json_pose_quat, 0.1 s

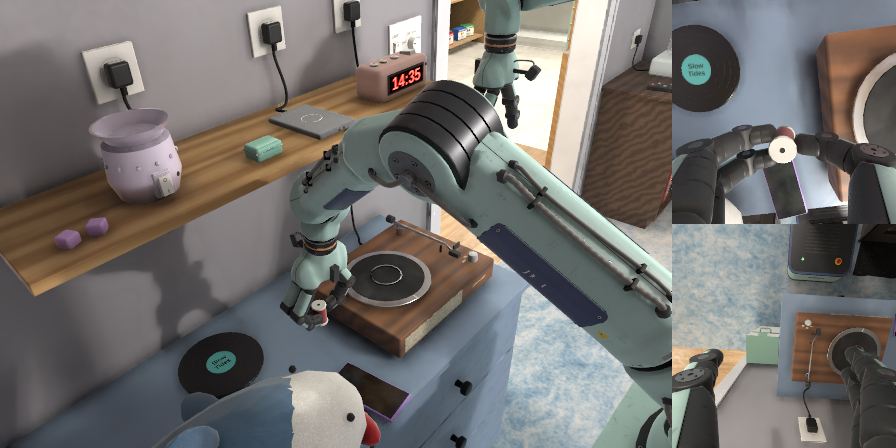R 624 -249 342, 0 0 -100, 0 100 0, 152, tips 0 -92 177, 15 90 178, -15 90 178. L 697 224 106, 13 -1 -99, -6 -100 0, 17, tips 0 22 158, 15 -17 160, -15 -17 160. Camera 94 720 802, 62 -57 -53, -71 -70 -7
{"right": {"position": [0.624, -0.249, 0.342], "rotation": [0.000, 0.000, -1.000, 0.000], "gripper": 0.152, "thumb": [0.000, -0.092, 0.177], "index": [0.015, 0.090, 0.178], "middle": [-0.015, 0.090, 0.178]}, "left": {"position": [0.697, 0.224, 0.106], "rotation": [0.002, 0.997, -0.032, 0.067], "gripper": 0.017, "thumb": [0.000, 0.022, 0.158], "index": [0.015, -0.017, 0.160], "middle": [-0.015, -0.017, 0.160]}}

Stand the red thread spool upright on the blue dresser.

{"left": {"position": [0.697, 0.280, 0.099], "rotation": [0.004, 0.997, -0.041, 0.061], "gripper": 0.002, "thumb": [0.000, 0.019, 0.157], "index": [0.015, -0.013, 0.158], "middle": [-0.015, -0.013, 0.158]}}
